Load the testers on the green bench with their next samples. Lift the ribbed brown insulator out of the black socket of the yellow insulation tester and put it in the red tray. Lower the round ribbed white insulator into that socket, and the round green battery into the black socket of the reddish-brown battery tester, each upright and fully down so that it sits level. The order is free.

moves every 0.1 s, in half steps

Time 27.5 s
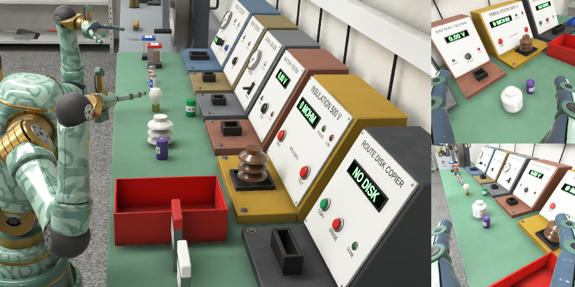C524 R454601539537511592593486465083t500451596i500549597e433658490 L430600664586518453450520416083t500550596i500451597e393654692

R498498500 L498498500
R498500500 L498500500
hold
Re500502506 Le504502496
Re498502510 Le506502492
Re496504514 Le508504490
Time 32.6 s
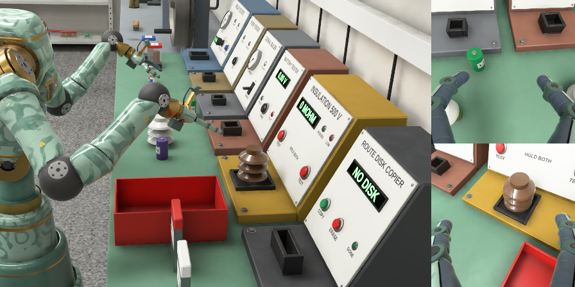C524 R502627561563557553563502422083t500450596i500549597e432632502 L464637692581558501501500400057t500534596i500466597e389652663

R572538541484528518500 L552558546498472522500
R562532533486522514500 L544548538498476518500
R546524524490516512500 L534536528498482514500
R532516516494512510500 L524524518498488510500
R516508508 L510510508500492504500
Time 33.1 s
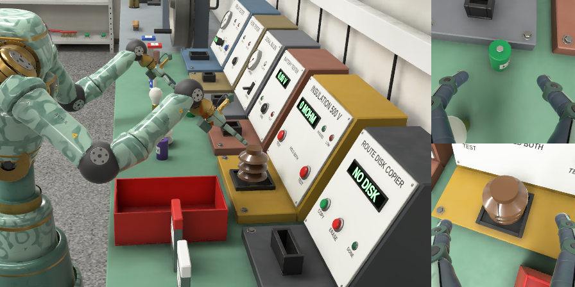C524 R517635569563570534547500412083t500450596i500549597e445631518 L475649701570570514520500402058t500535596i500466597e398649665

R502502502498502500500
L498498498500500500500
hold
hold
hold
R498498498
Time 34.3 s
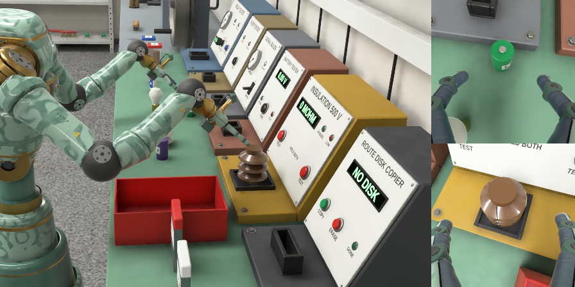C524 R518635569563571533546499411083t500450596i500549597e446631519 L475649702569571515522500402058t500535596i500466597e398649665

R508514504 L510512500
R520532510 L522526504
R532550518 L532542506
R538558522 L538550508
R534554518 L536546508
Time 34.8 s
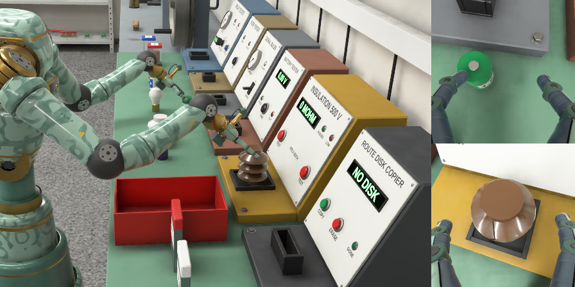C524 R526647573563571533546500411083t500450596i500549597e447633525 L483659703569571515521500402058t500535596i500465597e402649664

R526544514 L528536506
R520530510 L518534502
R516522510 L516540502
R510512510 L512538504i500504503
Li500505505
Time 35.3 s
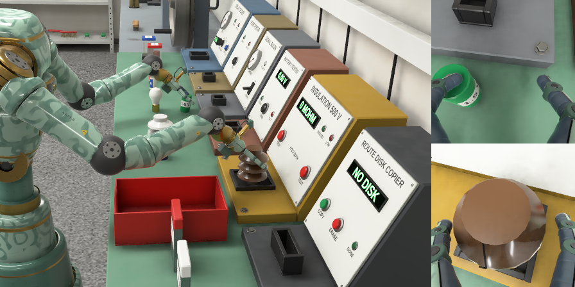C524 R530653575563570533546500411083t500450596i500549597e448633531 L487660704570569519522505403061t500535596i500462592e406647663

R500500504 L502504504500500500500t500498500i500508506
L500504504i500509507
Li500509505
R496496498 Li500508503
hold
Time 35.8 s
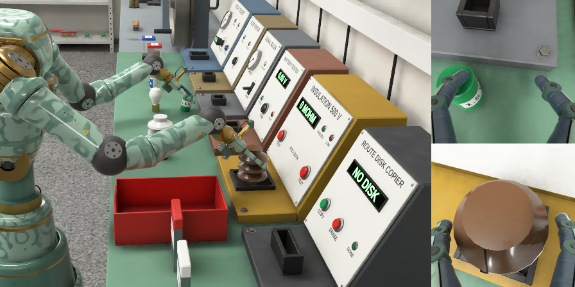C524 R530653575563571533546500411083t500450596i500549597e448633531 L487659705571568521522507403056t500533596i500466598e406647663

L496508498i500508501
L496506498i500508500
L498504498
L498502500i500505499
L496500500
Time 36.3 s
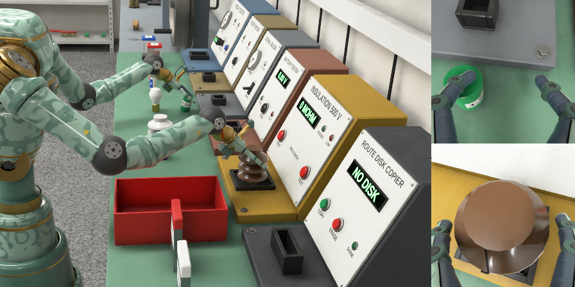C524 R530653575563571533546500411083t500450596i500549597e448633531 L488659705570568520522506403049t500533596i500472598e406647663

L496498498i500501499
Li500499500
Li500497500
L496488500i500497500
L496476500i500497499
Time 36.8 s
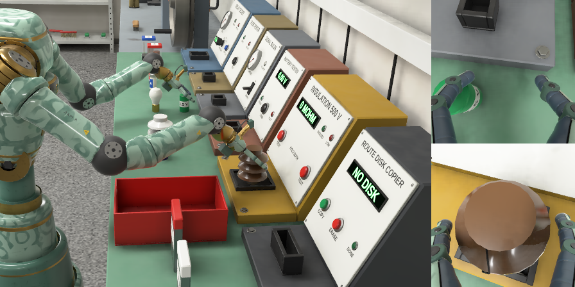C524 R530653576563571533546499411083t500450596i500549597e448633531 L487658705570569519522505403051t500533596i500470597e406647663

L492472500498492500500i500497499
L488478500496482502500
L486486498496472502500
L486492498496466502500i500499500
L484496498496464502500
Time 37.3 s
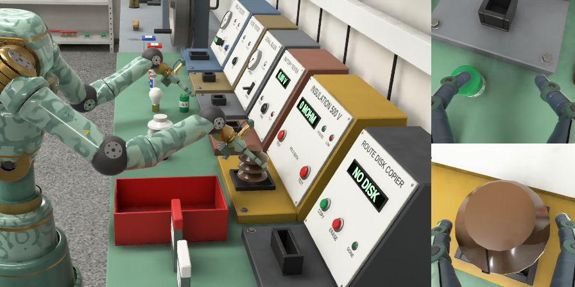C524 R530653575563571533546499411083t500450596i500549597e448633531 L484654705563571532543502410054t500533596i500468596e407648661

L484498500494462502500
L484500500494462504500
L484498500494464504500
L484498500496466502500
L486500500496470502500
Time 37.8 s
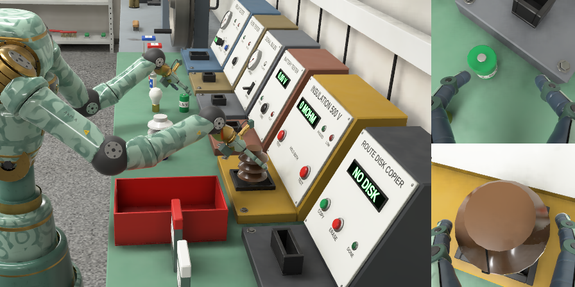C524 R530653575563571533546499411083t500450596i500549597e448633531 L480655706548574547570499429054t500533596i500468597e410649656

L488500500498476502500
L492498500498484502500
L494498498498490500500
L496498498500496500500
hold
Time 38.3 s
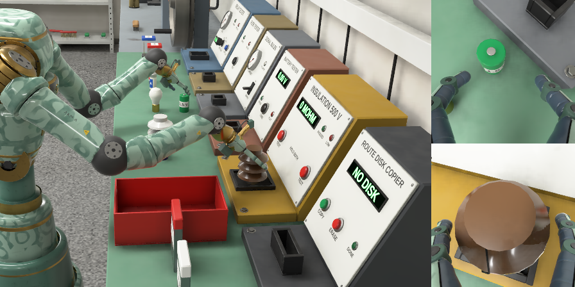C524 R530653575563571533546499411083t500450596i500549597e448633531 L479655706542575551577499437054t500533596i500468597e412650654

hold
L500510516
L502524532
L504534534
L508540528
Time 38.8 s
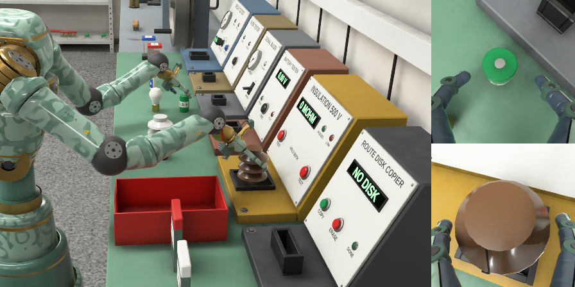C524 R530653575563571533546499411083t500450596i500549597e448633531 L480661712542575551577499436054t500533596i500468597e412648656

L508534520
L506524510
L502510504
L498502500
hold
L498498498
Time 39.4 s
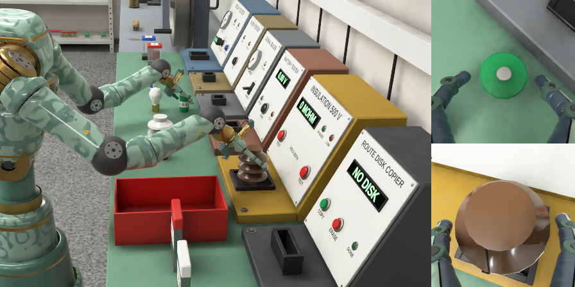C524 R530653575563571533546499411083t500450596i500549597e448633531 L481665714542575551577499436054t500533596i500468597e413648657

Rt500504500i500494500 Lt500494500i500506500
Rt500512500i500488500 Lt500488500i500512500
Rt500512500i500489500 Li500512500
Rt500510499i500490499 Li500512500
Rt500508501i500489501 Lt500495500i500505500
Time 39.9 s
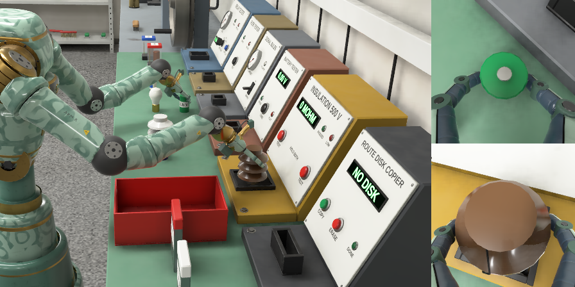C524 R530653576563571533546499411068t500460596i500539596e448633531 L482665714542575551577499436031t500522597i500479597e413648657

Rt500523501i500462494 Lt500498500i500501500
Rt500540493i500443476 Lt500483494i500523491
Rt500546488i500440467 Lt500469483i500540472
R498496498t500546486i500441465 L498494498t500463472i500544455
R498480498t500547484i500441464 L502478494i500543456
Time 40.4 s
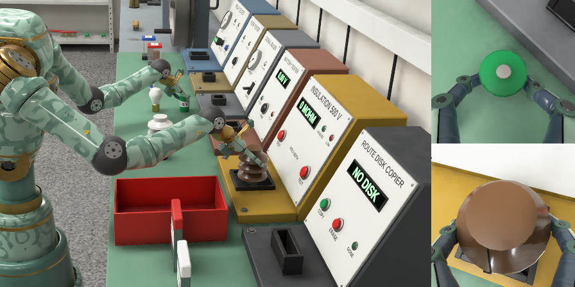C524 R530653575563571532546499411065t500462597i500538597e448633531 L482665714542575551577499437025t500518595i500481596e413648657

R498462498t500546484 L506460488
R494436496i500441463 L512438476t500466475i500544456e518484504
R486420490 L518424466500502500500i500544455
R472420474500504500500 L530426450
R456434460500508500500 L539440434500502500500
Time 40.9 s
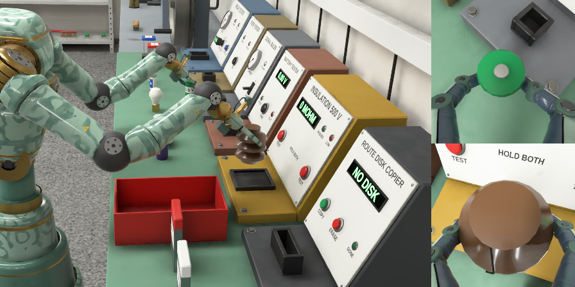C524 R526636572564571531545499410065t500464597i500540596e449629527 L488649705543575550577499436025t500517595i500480596e418644656

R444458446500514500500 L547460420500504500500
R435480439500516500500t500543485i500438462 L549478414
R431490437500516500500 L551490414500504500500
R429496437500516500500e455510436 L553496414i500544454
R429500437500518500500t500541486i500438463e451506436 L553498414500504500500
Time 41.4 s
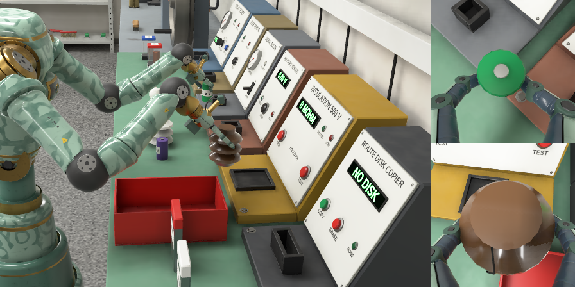C524 R509633556567571522531499405065t500464597i500540596e440632511 L502645683544575549574499433025t500517595i500480596e428641646

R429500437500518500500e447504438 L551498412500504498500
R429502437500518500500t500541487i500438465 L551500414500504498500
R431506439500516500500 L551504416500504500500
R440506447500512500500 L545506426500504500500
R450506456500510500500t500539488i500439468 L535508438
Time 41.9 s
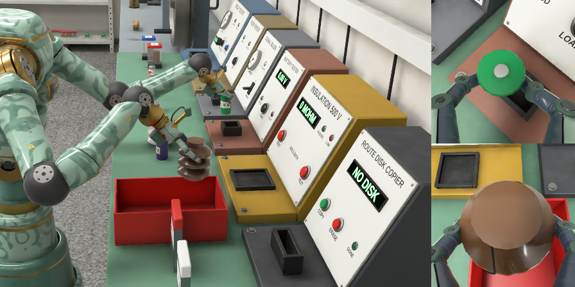C524 R492634540570570512518500402065t500465597i500540596e424632495 L516646661546575547572499431025t500517594i500480596e436636634

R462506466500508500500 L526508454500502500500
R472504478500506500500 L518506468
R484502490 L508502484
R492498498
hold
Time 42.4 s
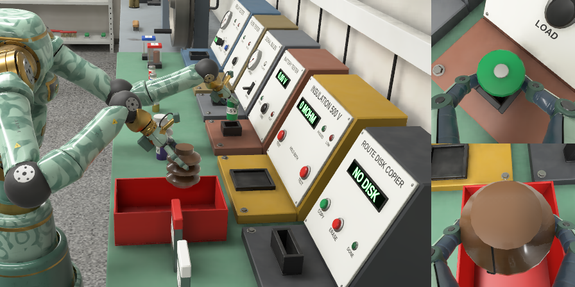C524 R488636536570571510514500401065t500465597i500540596e417630490 L519648654546575547572499430025t500517594i500480596e439633630

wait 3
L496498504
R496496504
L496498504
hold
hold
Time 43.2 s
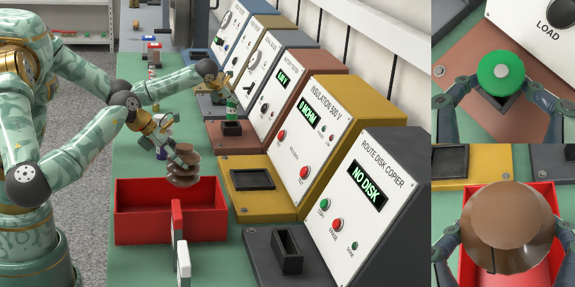C524 R488636536570571510514500401065t500465597i500540596e417630490 L519648655546575547572500430025t500517594i500480596e438633630

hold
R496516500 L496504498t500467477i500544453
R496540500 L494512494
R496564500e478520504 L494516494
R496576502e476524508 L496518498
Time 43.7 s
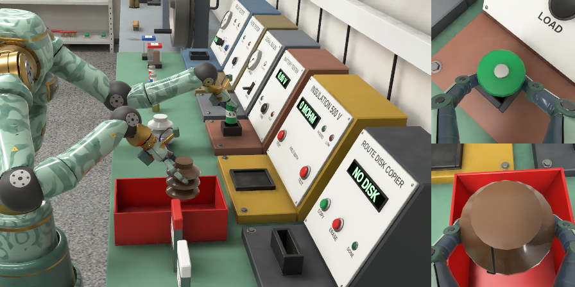C524 R487647536570571510514500401065t500465597i500540596e413633490 L519651654546575547572500430025t500517595i500480596e438634629

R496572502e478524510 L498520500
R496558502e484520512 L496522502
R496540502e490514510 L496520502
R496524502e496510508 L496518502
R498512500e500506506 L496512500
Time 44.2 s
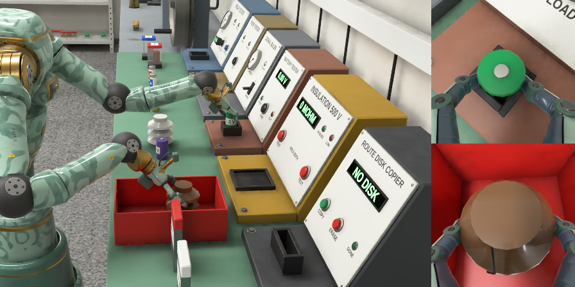C524 R487659536570571510514500401065t500465597i500540596e408637492 L519657654546575547572500430025t500517595i500480596e437635629

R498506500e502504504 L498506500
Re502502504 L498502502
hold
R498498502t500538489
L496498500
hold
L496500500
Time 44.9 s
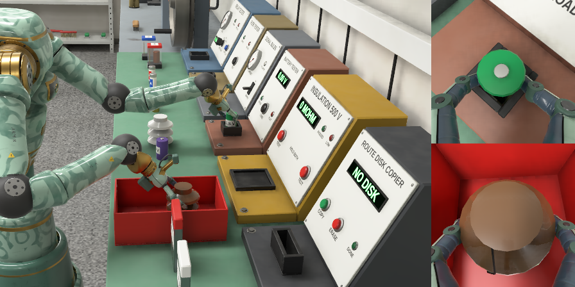C524 R487660536570570510514500401065t500465597i500541596e408638493 L519658654546575547572499430025t500517595i500480596e436636629

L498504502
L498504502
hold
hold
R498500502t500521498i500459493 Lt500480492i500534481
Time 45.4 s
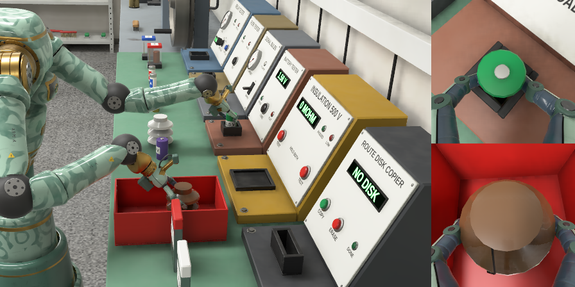C524 R487660536570570510514500401065t500465597i500541596e408638493 L519658654546575547572500430025t500517595i500481595e436636629

R498498502t500499500i500495501 L496498502t500499500i500506499
R498496502t500498500i500503500 L496496502t500502500i500498501
Rt500497500i500504500 L498496502t500503499i500496500
R498494502t500491500i500509500 L498494502t500510500i500489500
R496490500t500488499 L496490500t500524500i500475499
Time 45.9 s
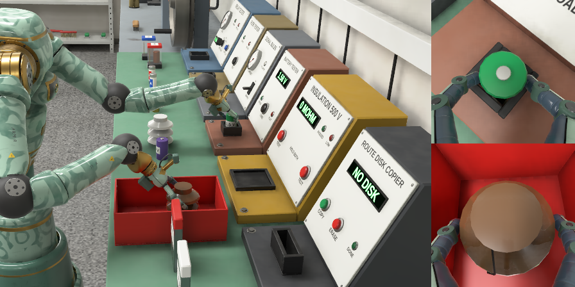C524 R488660536570571510514500401077t500458597i500546596e408638493 L519658654546575547572500430036t500523595i500476596e436635629

R494482500t500491500i500504501 L492480496t500525501i500474500e500502506
R490470500t500497500i500499501 L486468490t500516501i500482500e498504502
R484452500 L474448484t500508500i500493500
R480434498 L462436480498502500500
R482420498500502500500e520466482 L454452484500516498500
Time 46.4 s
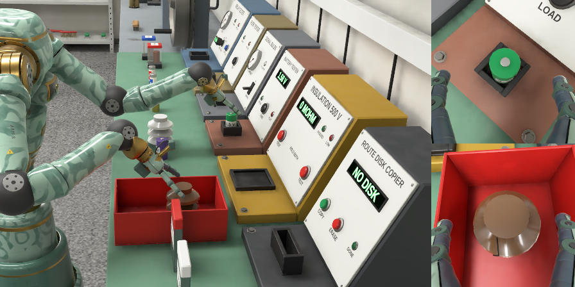C524 R485650535570570510514500401083t500451596i500549597e409634490 L514647650547575546571499430083t500549596i500450597e435638628

R486414500 L450476492500528496500
R492418504500506502500 L444490498500536494500
R500430504500510502500 L438494501502538494500
R506448506500510502500 L434496501502538494500
R508464504500508502500 L434498499500538494500e444536526
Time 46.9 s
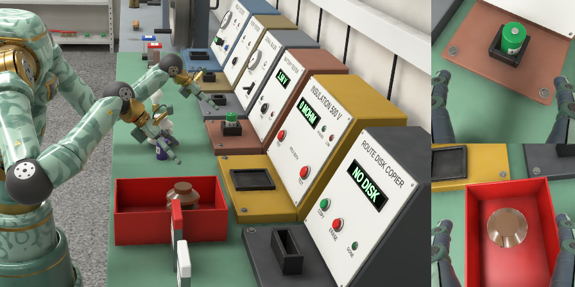C524 R484631536570571506508500400083t500451596i500549597e419628490 L499644649562572530546497411083t500549596i500451597e422650632

R504480504 L434498499500538496500
L436496501502538496500
L436496501502538494500
R498498500 L436496499500538494500
L436498499500538494500
